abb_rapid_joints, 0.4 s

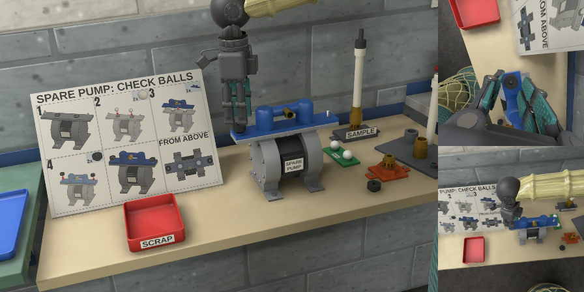R joints 124 -2 75 87 126 78 19, 610 296 1008, 0 0 -100, 88 -47 0, 38. Torso joints 484. Camera -312 551 1406, 87 -19 -45, -25 -96 -8
MoveAbsJ [124.3,-2.1,75.0,86.9,126.1,78.5,18.5], vmax, fine, tool0;
g_MoveTo 37.8;
Set_torso [484.3];

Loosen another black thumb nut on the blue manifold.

MoveAbsJ [123.2,-2.3,74.0,88.0,125.1,76.8,19.2], vmax, fine, tool0;
